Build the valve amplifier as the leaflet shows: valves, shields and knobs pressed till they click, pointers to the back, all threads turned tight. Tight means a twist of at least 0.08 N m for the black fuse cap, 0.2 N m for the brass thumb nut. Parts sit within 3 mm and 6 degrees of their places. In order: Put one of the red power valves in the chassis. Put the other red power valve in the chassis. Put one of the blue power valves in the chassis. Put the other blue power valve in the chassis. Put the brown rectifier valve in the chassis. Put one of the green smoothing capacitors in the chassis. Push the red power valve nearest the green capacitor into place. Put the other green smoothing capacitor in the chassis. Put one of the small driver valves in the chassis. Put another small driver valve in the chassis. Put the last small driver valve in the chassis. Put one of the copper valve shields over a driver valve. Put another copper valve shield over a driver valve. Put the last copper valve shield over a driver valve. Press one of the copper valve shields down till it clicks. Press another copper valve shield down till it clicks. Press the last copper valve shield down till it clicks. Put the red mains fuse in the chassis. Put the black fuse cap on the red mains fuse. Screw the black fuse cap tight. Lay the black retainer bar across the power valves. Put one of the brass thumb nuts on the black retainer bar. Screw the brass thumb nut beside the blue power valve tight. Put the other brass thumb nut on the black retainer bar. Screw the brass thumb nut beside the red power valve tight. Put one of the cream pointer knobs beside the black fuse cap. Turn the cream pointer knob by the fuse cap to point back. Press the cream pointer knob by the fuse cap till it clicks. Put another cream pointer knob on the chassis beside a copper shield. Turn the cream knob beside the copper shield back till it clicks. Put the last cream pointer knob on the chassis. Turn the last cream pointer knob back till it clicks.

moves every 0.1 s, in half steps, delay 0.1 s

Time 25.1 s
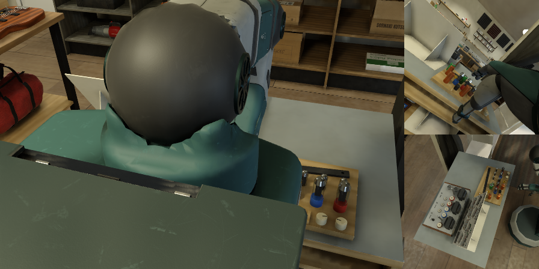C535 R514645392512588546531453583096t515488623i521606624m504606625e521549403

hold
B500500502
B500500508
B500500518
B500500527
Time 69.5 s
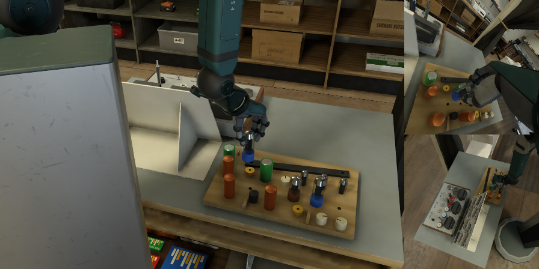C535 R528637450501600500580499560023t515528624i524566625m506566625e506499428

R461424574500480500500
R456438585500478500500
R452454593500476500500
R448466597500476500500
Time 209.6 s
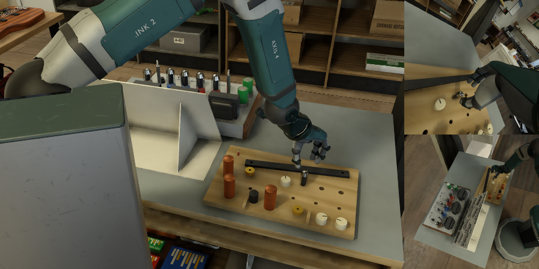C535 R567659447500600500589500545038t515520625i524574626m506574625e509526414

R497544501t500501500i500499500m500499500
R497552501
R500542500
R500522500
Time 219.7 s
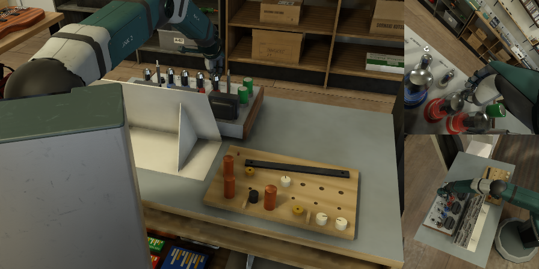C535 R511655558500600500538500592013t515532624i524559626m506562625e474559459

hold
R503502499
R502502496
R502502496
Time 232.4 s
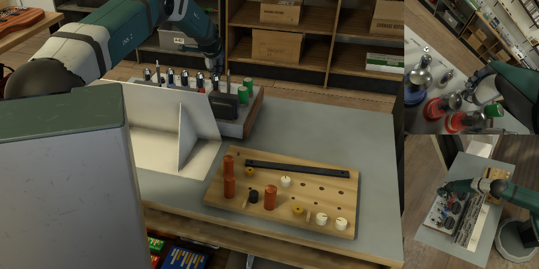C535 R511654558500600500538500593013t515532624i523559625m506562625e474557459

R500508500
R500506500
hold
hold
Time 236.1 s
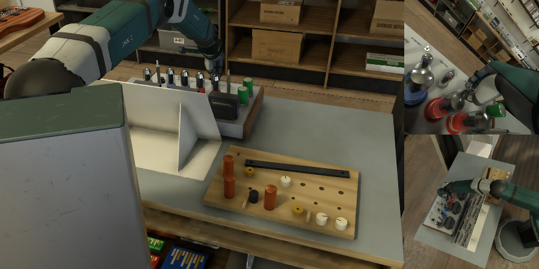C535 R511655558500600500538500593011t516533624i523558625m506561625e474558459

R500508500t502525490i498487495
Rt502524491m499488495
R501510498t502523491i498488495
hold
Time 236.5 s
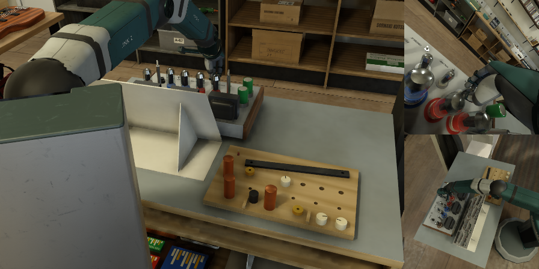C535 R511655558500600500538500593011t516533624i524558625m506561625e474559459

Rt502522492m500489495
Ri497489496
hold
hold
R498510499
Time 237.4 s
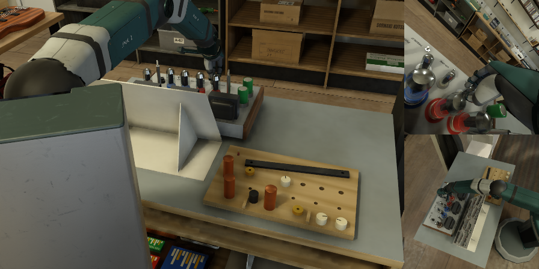C535 R510655558501600500538499593011t515533624i524558625m505561625e474558459

R502510496t502524491i497488495
R502510496
R502510496
hold
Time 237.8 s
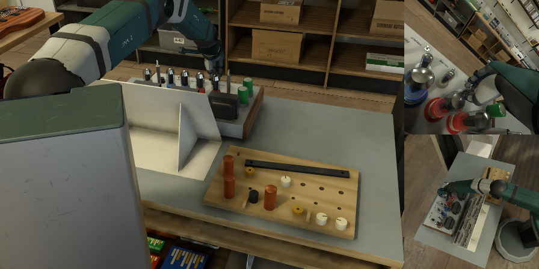C535 R511655558501600500538499593011t515533624i524558625m506561625e474558459

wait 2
R501510498
R503510499
R502510501
hold
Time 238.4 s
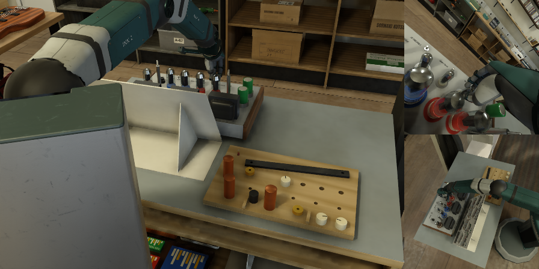C535 R511655558501600500538499593011t515533624i524558625m506561625e474558459

R499510502
hold
R497510501
R496510500
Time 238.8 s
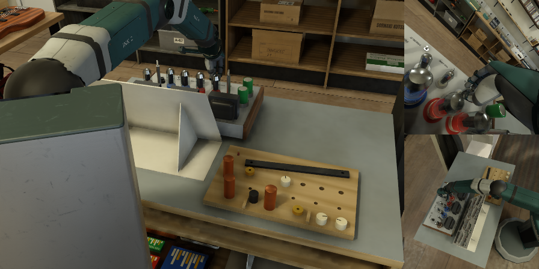C535 R511655558501600500538500593011t515533624i524558625m506561625e474559459

hold
hold
hold
R496510500
hold
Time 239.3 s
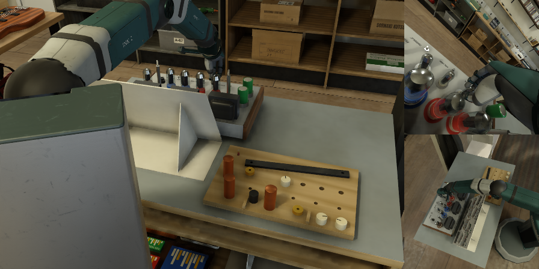C535 R511655558501600500538500593011t515533624i524558625m506561625e474559459

R497510496
R498510495
R498510495
R498510495
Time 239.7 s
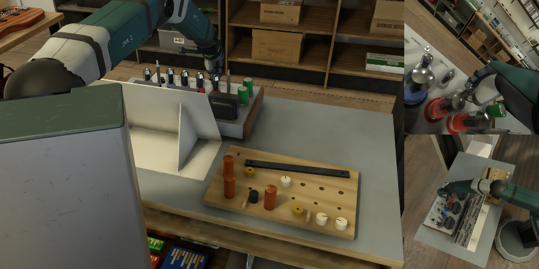C535 R511655558501600501538499593011t515533624i524558625m506561625e474558459

R500510496
R502510496
hold
R501510498
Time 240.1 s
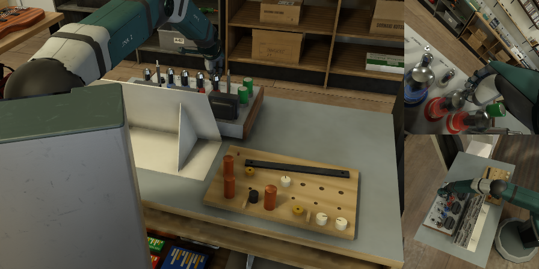C535 R511655558501600501538499593011t515533624i524558625m506561625e474558459

hold
hold
R501510498499502502500
R503510499
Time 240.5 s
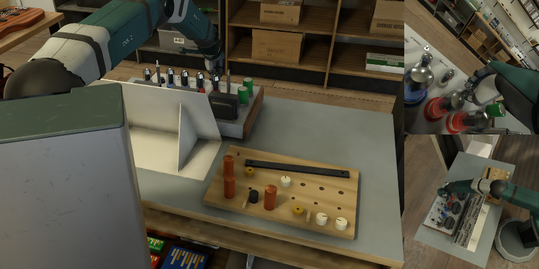C535 R511655558501600500538499593011t515533624i524558625m506561625e474558459

R502510501
R501510503
R498510504
R496510503
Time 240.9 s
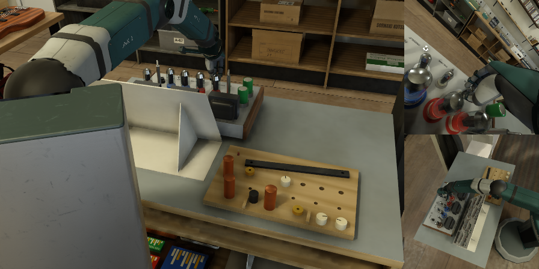C535 R511655558500600500539500592011t515533624i524558625m506561625e474559459

R495510502500498500500
R494510499
hold
hold
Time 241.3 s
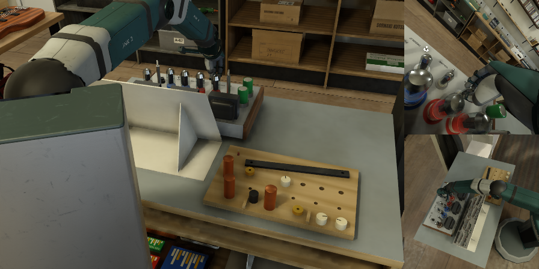C535 R511655559500600501538499593011t515533624i524558625m506561625e474559459

hold
R496510498
R495510497t503525490i497487495m500487494
R494510495
R494510493
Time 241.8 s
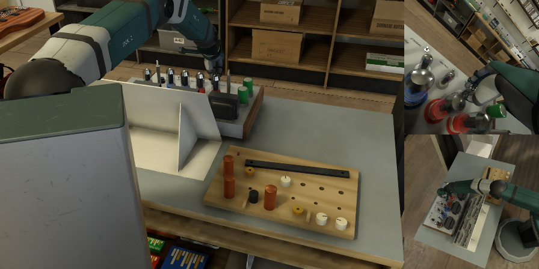C535 R510655558501600501538499593011t515533624i524558625m506561625e474559459

R499510493497500501500
R503508495
R504508495
R504508495
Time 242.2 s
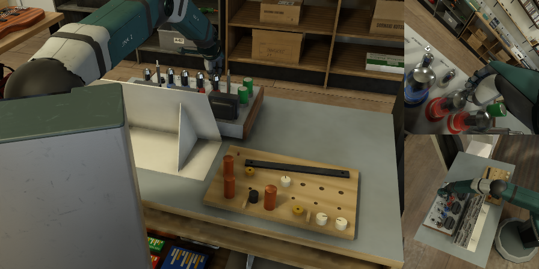C535 R510655558500600501538499593012t515533624i523558625m506561625e474558459

hold
hold
R503508499
R506508501
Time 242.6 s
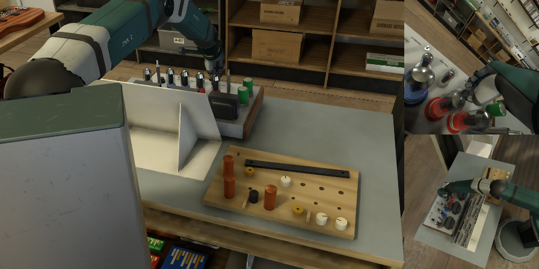C535 R511655558500600501538499592012t515533624i523558625m506561625e474558459

R505508503
R503508504
R500508504
R498508504
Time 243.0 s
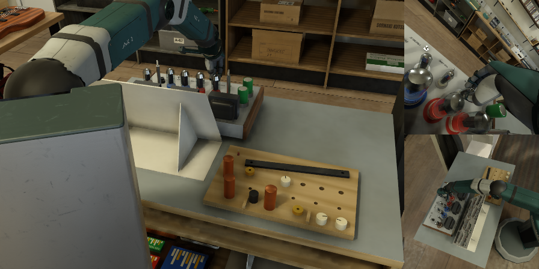C535 R511655558500600500538500592011t515533624i523558625m506561625e474560459

R496508503
R497508501
R497508501
hold
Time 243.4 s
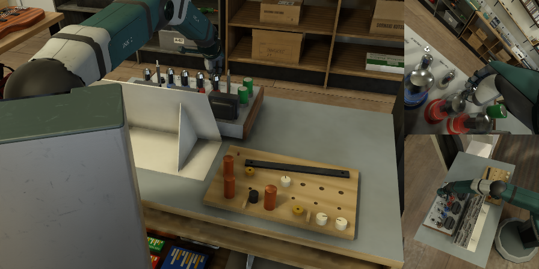C535 R510655559500600500538500593011t515533624i523558625m506561625e474560459

hold
hold
R499508497
R497508496
R498508495
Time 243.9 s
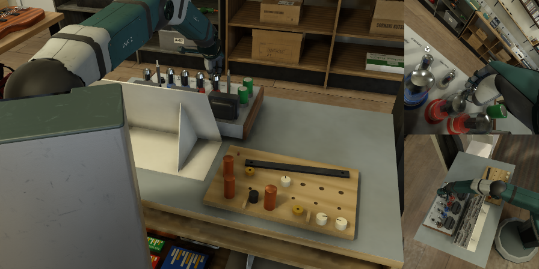C535 R510655559500600500538500593011t515533624i523558625m506561625e474559459

R500510496
R502510496
R504510497
hold
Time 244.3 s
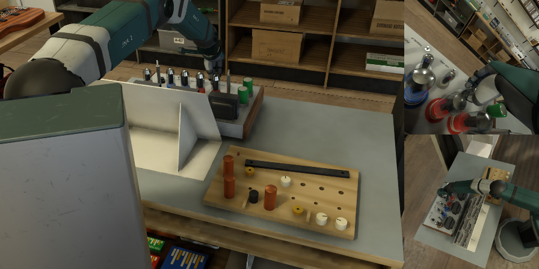C535 R510655558500600500538499593011t515533624i523558625m506561625e474559459

R502512501
R500512500
R498512499
hold
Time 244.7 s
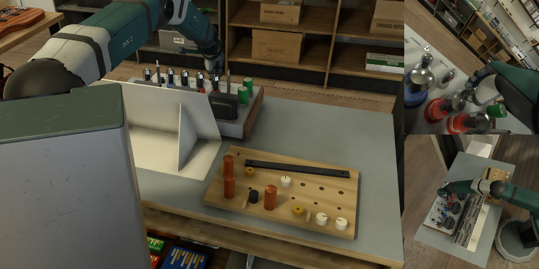C535 R511656558500600500538500593011t515533624i523558625m506561625e474559459

hold
hold
R501516498
R501518498
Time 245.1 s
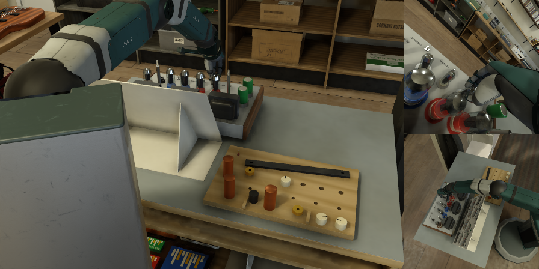C535 R510656558500600500538500593011t515533624i523558625m506561625e474559459

R499518497
R499520497
hold
hold
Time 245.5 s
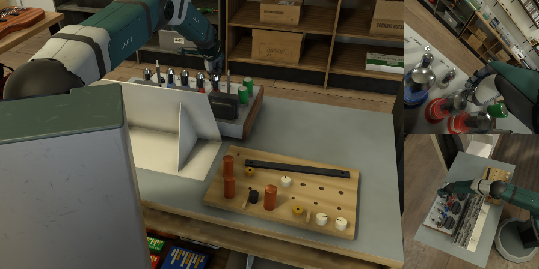C535 R510656558500600501538499593011t515533624i523558625m506561625e474560459

R501522498
R501528498
R499528497
R499526497t503526490i498488496m500488495
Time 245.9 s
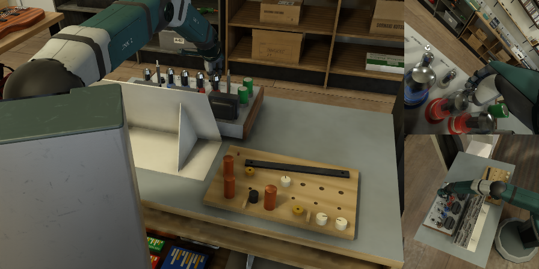C535 R510657558500600501538499593011t515533624i523558625m506561624e474561460

R501526498
hold
hold
R501518498t502525490i498489495
R501508498
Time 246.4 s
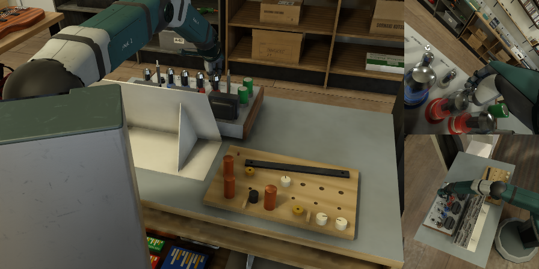C535 R510657558500600501538499593011t516533624i524558625m507561624e474561460

R501500498t502524491i497490496m499489496
R499494497
hold
R500494500
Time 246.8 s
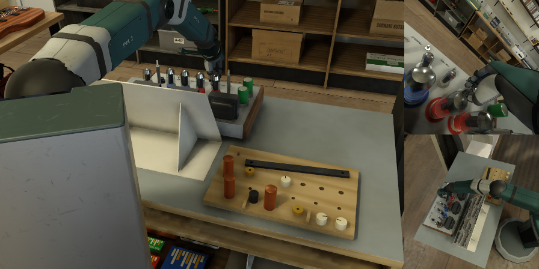C535 R510656558500600500538500593012t515534624i524559625m506562625e474559459

hold
Rt502522492
Rt502516494i499491497m500491496
Rt500506498i500497499m500497499
Rt500499500i500501500m500501500
Rt500497500i499503500m500503500
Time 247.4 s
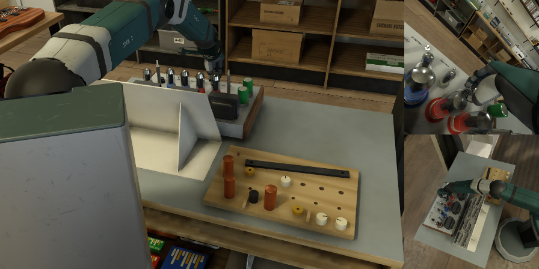C535 R511656558500600500538500593013t515533624i524559625m506562626e474559459

Rt500496500i500505500m500505500
Rt500495500i500508500m500506500
Ri500506500m500503500
Ri500503500
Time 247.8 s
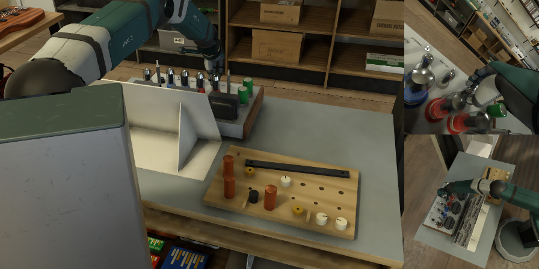C535 R511655558500600500538500593025t515528624i524566625m506568626e474559459

Rm500499500
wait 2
R500484500
R501460498t500494500i500506500m500506500
R501428489t500491500i500509500m500509500
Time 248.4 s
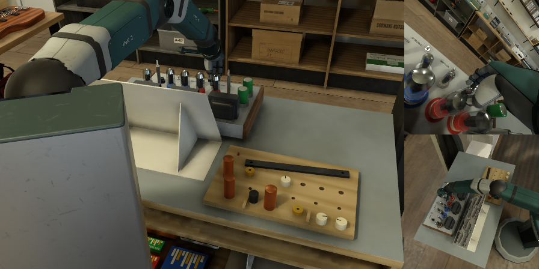C535 R510655558500600500538500593027t515526624i524568625m506568626e474558459

R502408477500502500500i500507500
R509406453500504500500
R516420428500506500500
R530442408499510502500
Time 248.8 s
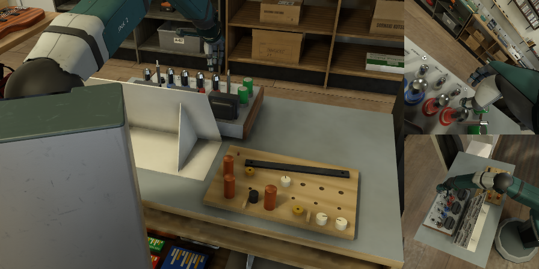C535 R511637553500600501539499592043t515518624i524576625m506576626e473539455

R538462399497512501500
R544480395497514501500
R545492393497516501500
R543500388499516502500
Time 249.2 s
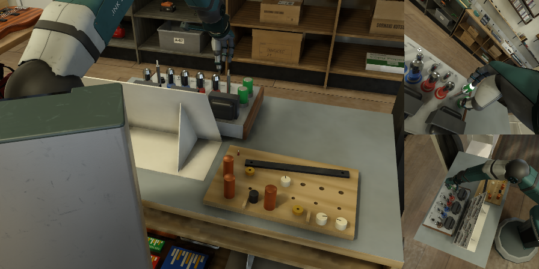C535 R518628533501600501547499588044t515517624i524576625m506577626e475521444

R535504386498516499500
R521510384498514499500
R508516384497512501500
R493520387497512501500
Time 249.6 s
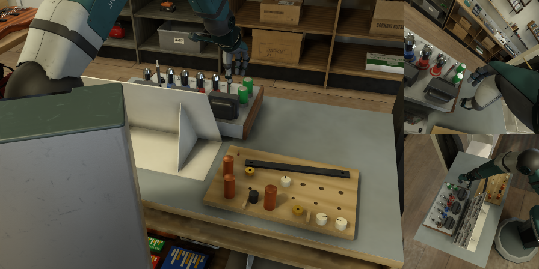C535 R525629509500600501557499582044t515517624i524576625m506577626e478511434

R482522386498510499500
R473524388500510500500
R469530391499510502500
R472540394497510501500
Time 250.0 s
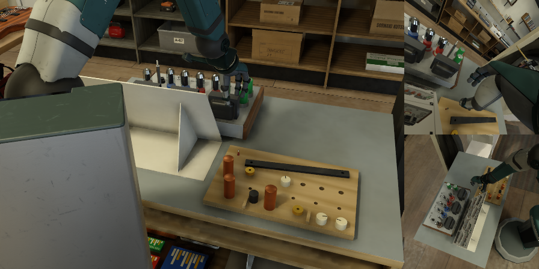C535 R521633485501600501563499578044t515517624i524576625m506577626e478504426

R479548398497510501500
R489564411498512499500
R496578428500512500500
R501574456
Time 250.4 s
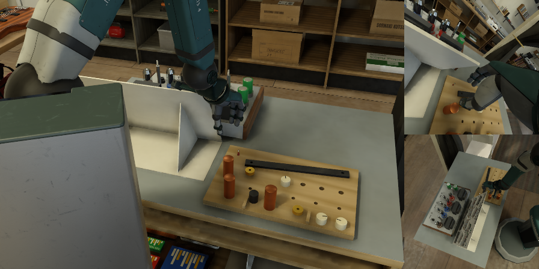C535 R516644464500600500569499572044t515517624i524576625m506577626e483506424

R502558481
R502534496
R501514498
R502502501500500500500
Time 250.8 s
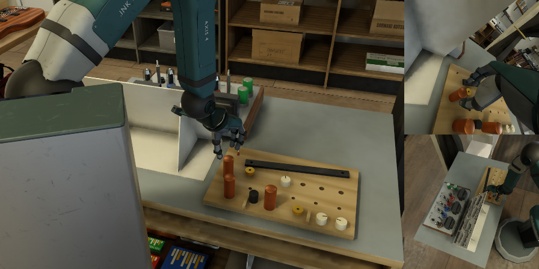C535 R516656458500600500571500570044t515517624i524576625m506577626e491516429

hold
R500502500
hold
hold
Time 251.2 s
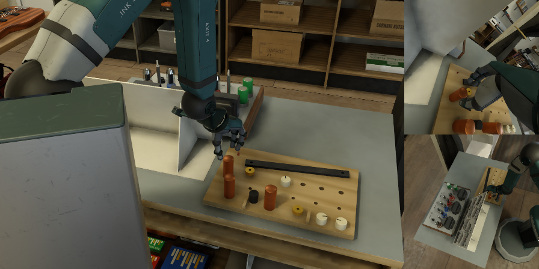C535 R516657459500600500571500570044t515517624i524576625m506577626e491516429

hold
R500514500
R500530500
R500540500
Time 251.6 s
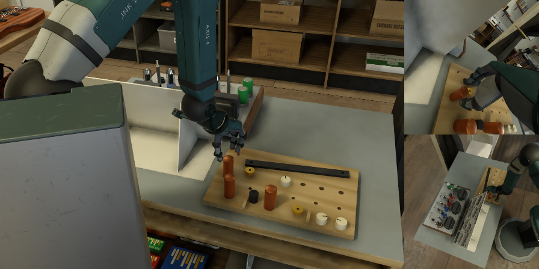C535 R516658458500600500571500570044t515517624i524576625m506577626e491517429

R500540500
R500528500
R500512500
R500502500
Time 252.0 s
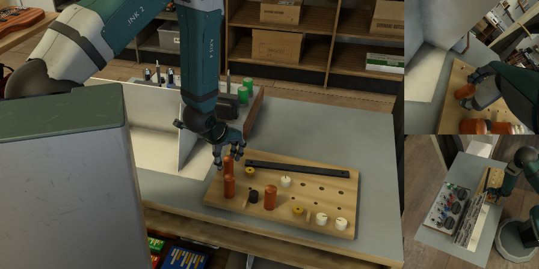C535 R516665458500600500571500570044t515517624i524576625m506577626e495525433

hold
Rt500513500i500488500m500487500
hold
Rt500503500i500497500m500497499
Rt500504499i499498499m500498498
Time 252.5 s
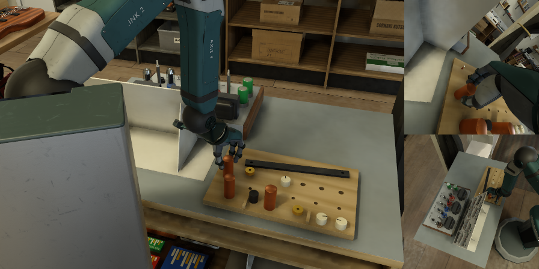C535 R516666458500600500571500570026t515526624i524567626m506567626e495525433

Rt501508498i499496499m500497498
Rt501511498i499494499m500494499
hold
hold
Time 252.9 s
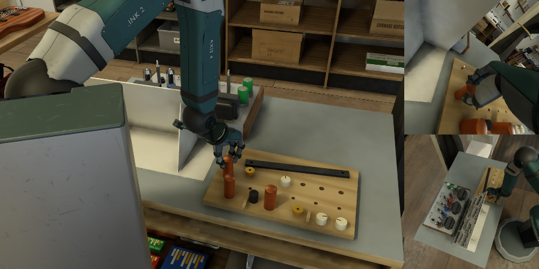C535 R516666458500600500571500570023t515528624i524566625m506566625e495525433

Ri499495499
Rm500495498
hold
hold
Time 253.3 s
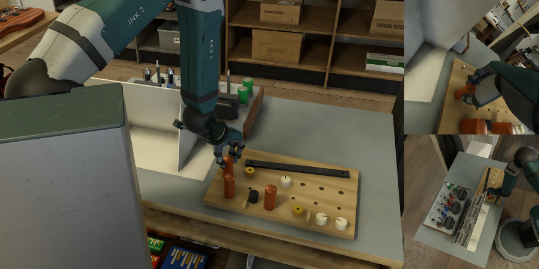C535 R516666458500600500571500570023t515528624i523566626m506566625e495525433

R500482500
R500460500
R499430502
R497404505
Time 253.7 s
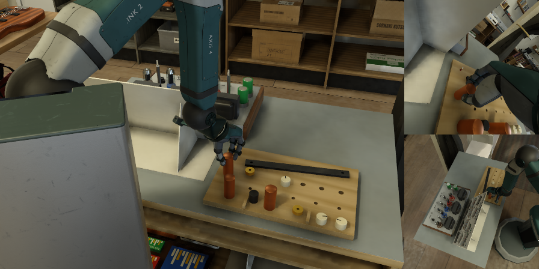C535 R516662459500600500571500570023t515528624i523566626m506566625e493521431

R495390511500498500500
R495386515500496500500
R495388524499494502500
R493392534499492502500
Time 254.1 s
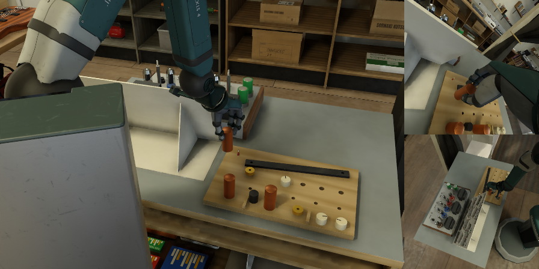C535 R515640461501600501570499571023t515528624i523566626m506566625e481502421

R492398549500490500500
R492408565500488500500
R492424583499486502500
R496444598499484502500
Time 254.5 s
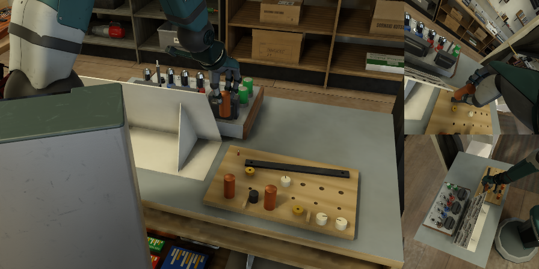C535 R514618470501600500565499576023t515528624i523566626m506566625e467491410

R500470610500484500500
R500490615502486501500
R496504617502486501500t500509498
R492512617502486501500
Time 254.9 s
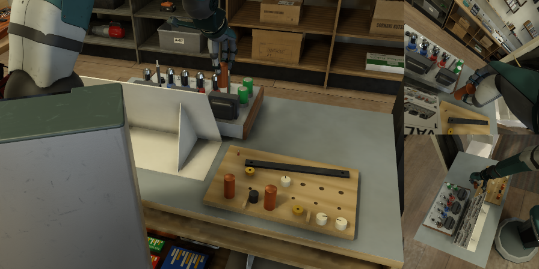C535 R514610492500600499556500583023t515528624i523566626m506566625e466493417

R482516615503486499500
R474516612503486499500
R463514608502484501500
R451514605502484501500
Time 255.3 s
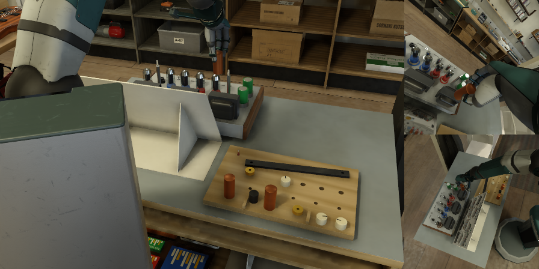C535 R511613516500600499547500588023t515528624i523566626m506566625e469503430

R442516601503484499500
R434516599503484499500
R431518596502484501500
R432522594502484501500
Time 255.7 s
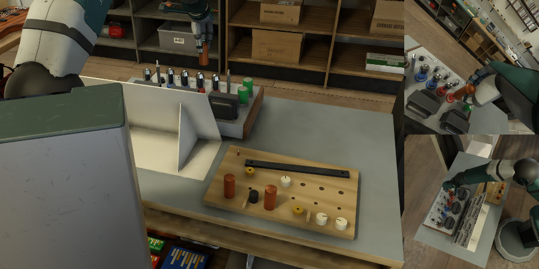C535 R500615538500600499537500593023t515528624i523566626m506566625e466513442

R436530594503486499500
R441540594503488499500
R454558585502490501500
R468572569502492501500
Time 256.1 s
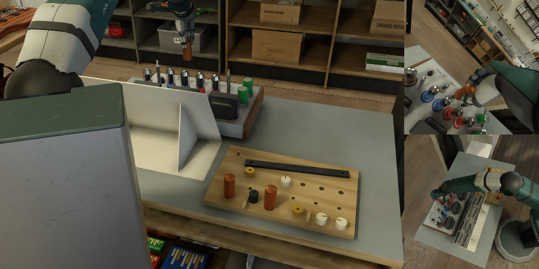C535 R487621558500600499526500596023t515528624i523566626m506566625e462528454

R481572542
R492558516
R499534502503500499500
R500514500
